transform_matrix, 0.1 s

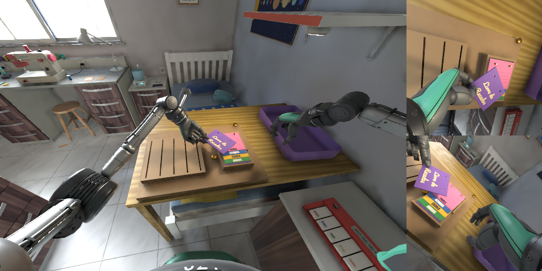R 469 -309 190, 0 0 -100, 95 30 0, 32, tips 15 24 124, 24 70 126, 6 71 125, -10 40 66, -21 39 59. L 523 -35 144, -36 -84 -41, -46 -22 86, 0, tips 20 -60 116, 19 -72 127, 5 -66 124, -10 -40 66, -22 -39 59. Base. Head -2 41. Camera 104 -3 556, 73 -2 -69, -3 -100 0
right matrix: -0.304 0.953 -0.004 0.469 0.953 0.304 0.002 -0.309 0.003 -0.004 -1.000 0.190; gripper: 0.032; thumb: 0.015 0.024 0.124; index: 0.024 0.070 0.126; middle: 0.006 0.071 0.125; ring: -0.010 0.040 0.066; little: -0.021 0.039 0.059
left matrix: 0.815 -0.457 -0.357 0.523 -0.493 -0.222 -0.841 -0.035 0.305 0.861 -0.407 0.144; gripper: 0.000; thumb: 0.020 -0.060 0.116; index: 0.019 -0.072 0.127; middle: 0.005 -0.066 0.124; ring: -0.010 -0.040 0.066; little: -0.022 -0.039 0.059
base: 0.000 0.000 0.000
head: -0.030 0.711

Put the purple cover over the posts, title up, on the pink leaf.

right matrix: -0.304 0.953 -0.004 0.469 0.953 0.304 0.002 -0.309 0.003 -0.003 -1.000 0.190; thumb: 0.015 0.023 0.124; index: 0.024 0.071 0.126
left matrix: 0.924 -0.327 -0.200 0.531 -0.313 -0.341 -0.887 -0.056 0.222 0.881 -0.417 0.143; thumb: 0.022 -0.085 0.095; index: 0.020 -0.056 0.123; middle: 0.005 -0.057 0.121; little: -0.021 -0.039 0.060
